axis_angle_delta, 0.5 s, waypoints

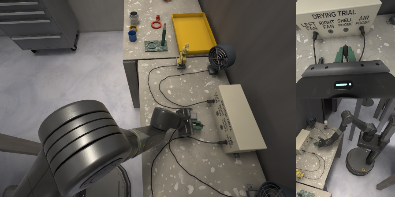R 692 318 67, 81 -3 -58, -3 -100 0, 14. Base. Camera 448 151 714, 2 45 -89, 100 -7 -1

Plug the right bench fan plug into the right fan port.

position: 6.0 6.0 -1.0; rotation: 0.26 -0.17 0.95 1.3; gripper: 0.0
base: 0.0 0.0 0.0
